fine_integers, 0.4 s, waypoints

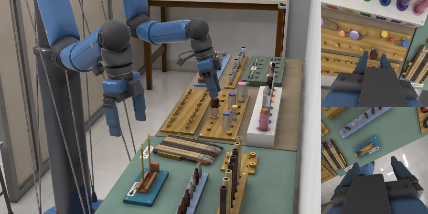R 520 -390 200, 12 0 -99, 0 -100 0, 94. L 485 142 102, 27 8 -96, 30 -95 0, 39. Base. Camera 1201 -1242 704, -52 76 -39, 83 56 -2
51972,-39029,19978,31336,16,1860,9400,48467,14176,10165,-30354,-4637,-4300,3920,0,0,0

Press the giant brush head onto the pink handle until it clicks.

52022,-39028,19942,31334,15,1859,9400,48523,14165,9699,-30362,-4624,-4277,3920,8,-5,-1
